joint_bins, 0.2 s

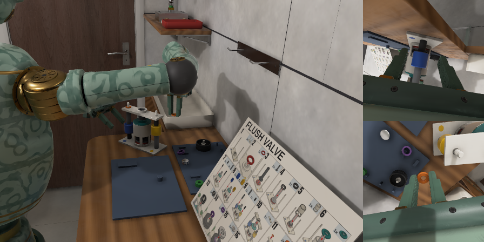R joints 112 57 -104 94 130 -105 67, 513 -341 157, 1 0 -100, -4 100 0, 20. L joints 71 21 -80 80 -81 52 -74, 500 -79 57, -8 -84 -53, 100 -10 0, 55. Torso joints 315. Base. Camera -426 -845 594, 82 41 -40, 46 -89 3

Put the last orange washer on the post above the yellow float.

137 126 132 142 140 116 121 36 128 128 128 128 128 128 128 127 128 128 128 128
